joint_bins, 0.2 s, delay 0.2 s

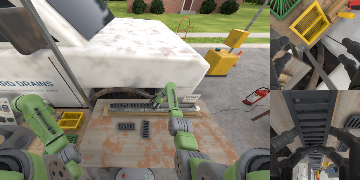R joints 8 22 40 33 69 -122 -142, 611 -158 952, 0 46 -89, -100 1 1, 50, tips 18 -36 147, 18 30 147, -18 10 142, -18 -9 142. L joints 46 -11 70 66 42 -123 -134, 440 568 1094, 31 33 -89, 57 68 45, 96, tips 18 57 147, 18 -55 147, -18 -56 147, -18 57 147. Torso joints 802. Base. Head 0 45. Camera 114 1 1651, 71 0 -71, 0 -100 0

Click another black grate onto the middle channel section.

121 129 126 130 112 131 132 73 128 125 128 128 131 129 128 131 129 128 125 129 128 128 128 128 128 128 128 195 128 128 128 128 128 128 128 128 128 128 128 128 128 128 128 128 128 128
